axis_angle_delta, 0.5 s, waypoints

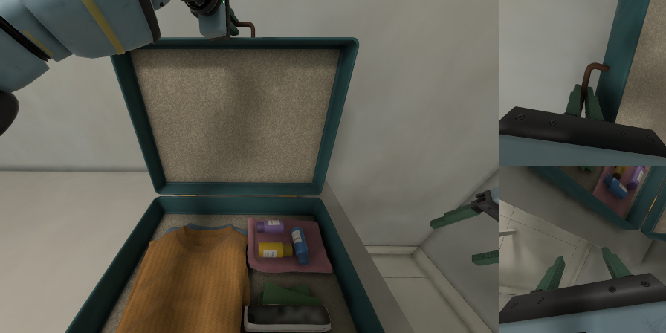R 395 -414 215, 24 30 -93, 71 59 37, 70. L 745 41 574, 91 -31 -27, -28 0 -96, 10. Base. Head 0 34. Camera 207 0 521, 82 0 -57, 0 -100 0

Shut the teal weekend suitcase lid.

right position: -0.1 0.0 0.0
left position: -1.5 0.0 0.6; rotation: -0.89 -0.01 -0.45 1.1; gripper: 0.8
base: 0.0 0.0 0.0
